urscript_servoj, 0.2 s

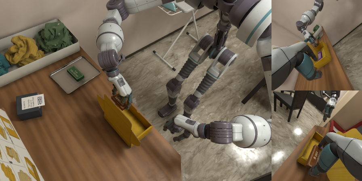R joints 76 40 -63 98 85 -65 -46, 686 -60 903, 11 0 -99, -2 100 -1, 65, tips 22 0 153, 21 114 155, 9 56 79. L joints 36 52 -15 113 88 -63 -61, 629 255 944, 35 -16 -92, -13 97 -22, 28, tips 21 -25 153, 22 -91 154, 9 -55 93. Torso joints 495. Base. Camera 1103 406 1895, -43 -38 -82, -76 64 10
servoj([1.3295, 0.6976, -1.1000, 1.7144, 1.4904, -1.1369, -0.8041]) # right
rq_move(116) # right
set_thumb([0.022, 0.000, 0.153]) # right
set_index([0.021, 0.114, 0.155]) # right
set_middle([0.009, 0.056, 0.079]) # right
servoj([0.6326, 0.9130, -0.2583, 1.9792, 1.5329, -1.1065, -1.0679]) # left
rq_move(195) # left
set_thumb([0.021, -0.025, 0.153]) # left
set_index([0.022, -0.091, 0.154]) # left
set_middle([0.009, -0.055, 0.093]) # left
set_torso([0.495])
set_base([0.000, 0.000, 0.0000])

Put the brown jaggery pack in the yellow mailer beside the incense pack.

servoj([1.3461, 0.6163, -1.1303, 1.7112, 1.4266, -1.1220, -0.7226]) # right
rq_move(149) # right
set_thumb([0.022, 0.010, 0.154]) # right
set_index([0.022, 0.104, 0.155]) # right
servoj([0.6327, 0.9136, -0.2562, 1.9804, 1.5346, -1.1060, -1.0684]) # left
set_thumb([0.022, -0.025, 0.153]) # left
set_middle([0.009, -0.055, 0.092]) # left
set_base([0.000, 0.000, -0.0002])
